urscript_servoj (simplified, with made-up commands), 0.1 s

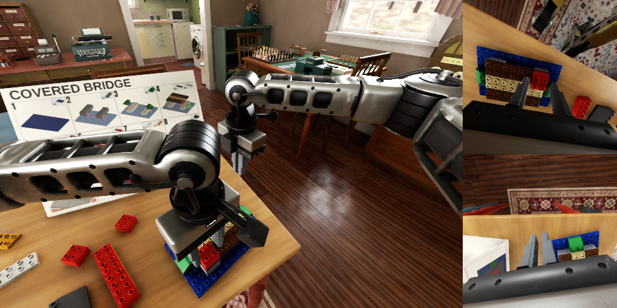R joints 92 36 -93 93 -88 89 -59, 473 -147 70, -1 0 -100, -90 -44 0, 9. L joints 84 10 -85 115 -93 96 -49, 290 -27 70, -1 0 -100, -45 89 1, 38. Torso joints 301. Base. Camera 123 -24 406, 76 -22 -62, -28 -96 0
right: servoj([1.6144, 0.6238, -1.6176, 1.6288, -1.5293, 1.5481, -1.0268])
right: rq_move(234)
left: servoj([1.4745, 0.1737, -1.4768, 2.0104, -1.6174, 1.6822, -0.8471])
left: rq_move(166)
set_torso([0.301])
set_base([0.000, 0.000, 0.0000])

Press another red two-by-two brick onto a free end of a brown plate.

right: rq_move(233)
left: servoj([1.5026, 0.1700, -1.4432, 2.0076, -1.5759, 1.7055, -0.8440])
set_base([0.000, 0.000, 0.0002])
